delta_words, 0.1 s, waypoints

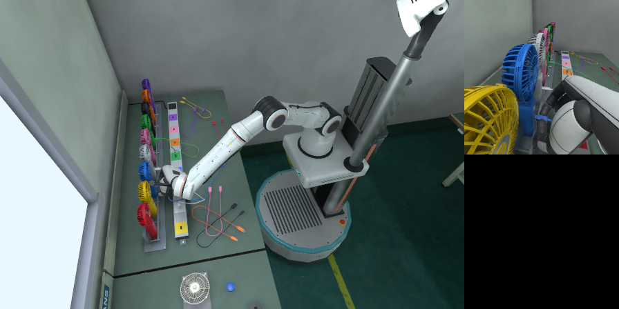R -347 1077 695, -54 84 -3, -7 -1 100, 0, tips 24 54 153, 26 81 156, 9 64 89, -15 61 79, -31 60 72. Base. Camera 1137, -1 77 64, 100 1 0

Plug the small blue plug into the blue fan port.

R left 5 up 1 near 1t505520491i505479487m500500500r500500500l501499501 B500500500
